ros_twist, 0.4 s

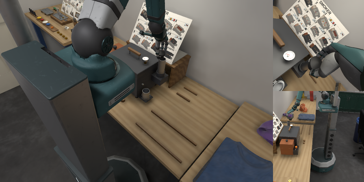R 569 95 1082, -1 0 -100, 99 15 -1, 49, tips 15 14 124, 21 78 125, 4 78 126. Base. Camera -205 -395 1658, 54 47 -70, 66 -75 1

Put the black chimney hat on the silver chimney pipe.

twist: {linear: {x: 0.063, y: 0.000, z: -0.038}, angular: {x: 0.00, y: 0.00, z: 0.00}}
gripper: {position: 0.035}
thumb: {thumb_x: 0.000, thumb_y: 0.000, thumb_z: 0.000}
index: {index_x: 0.000, index_y: 0.000, index_z: 0.000}
middle: {middle_x: 0.000, middle_y: 0.000, middle_z: 0.000}
cmd_vel: {linear: {x: 0.000, y: 0.000}, angular: {z: 0.000}}
